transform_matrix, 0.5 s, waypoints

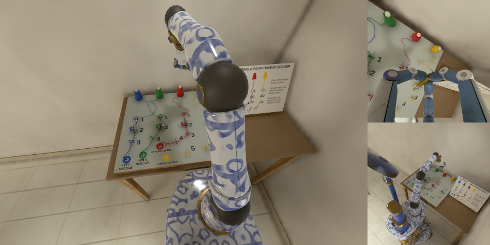R 643 51 1078, 42 -22 -88, -3 -97 23, 9, tips 0 -13 132, 10 6 132, -12 6 132. Base. Head -6 51. Camera 15 143 1426, 62 -7 -78, -11 -99 0
matrix: 0.905 -0.029 0.424 0.643 0.074 -0.972 -0.224 0.051 0.419 0.234 -0.877 1.078; gripper: 0.009; thumb: 0.000 -0.013 0.132; index: 0.010 0.006 0.132; middle: -0.012 0.006 0.132
base: 0.000 0.000 0.000
head: -0.113 0.897

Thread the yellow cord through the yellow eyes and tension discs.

matrix: 0.900 0.033 0.435 0.638 0.130 -0.972 -0.196 0.068 0.416 0.233 -0.879 1.098; gripper: 0.006; thumb: 0.000 -0.011 0.131; index: 0.009 0.005 0.131; middle: -0.010 0.005 0.131
head: -0.111 0.897
